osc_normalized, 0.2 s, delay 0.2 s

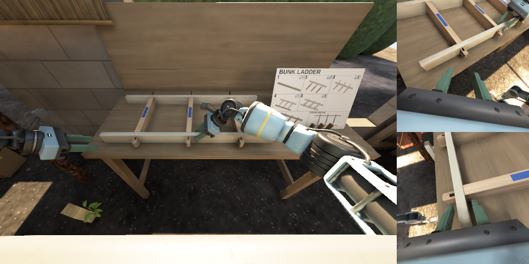R 599 6 52, 1 67 -74, 100 -3 0, 42. L 477 394 143, 49 -51 -71, -71 -70 1, 46. Base. Head 0 48. Camera 184 0 531, 67 0 -74, 0 -100 0

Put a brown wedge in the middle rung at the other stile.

[0.008, -0.288, 0.089, -0.002, 0.009, -0.200, 0.49, 0.000, 0.000, 0.000, 0.000, 0.000, 0.000, 0.17, 0.000, 0.000, 0.000, 0.000, 0.000]
